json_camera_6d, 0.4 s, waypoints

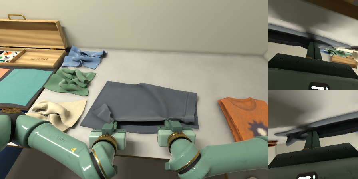R 136 136 510, 3 -19 98, -100 -2 2, 3. L -80 141 503, 3 -18 98, -100 -2 2, 2. Base. Head 6 49. Camera 1306, 0 -66 -75
{"right": {"position": [0.136, 0.136, 0.510], "rotation": [-0.012, 0.981, 0.192, -1.000, -0.017, 0.022], "gripper": 0.003}, "left": {"position": [-0.080, 0.141, 0.503], "rotation": [-0.015, 0.983, 0.184, -1.000, -0.020, 0.023], "gripper": 0.002}, "base": [0.000, 0.000, 0.000], "head": [0.098, 0.849]}

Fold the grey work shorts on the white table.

{"right": {"position": [0.137, 0.136, 0.511], "rotation": [-0.012, 0.981, 0.191, -1.000, -0.017, 0.022], "gripper": 0.017}, "left": {"position": [-0.081, 0.141, 0.504], "rotation": [-0.015, 0.983, 0.183, -1.000, -0.020, 0.023], "gripper": 0.017}, "base": [0.000, 0.000, 0.000], "head": [0.097, 0.848]}
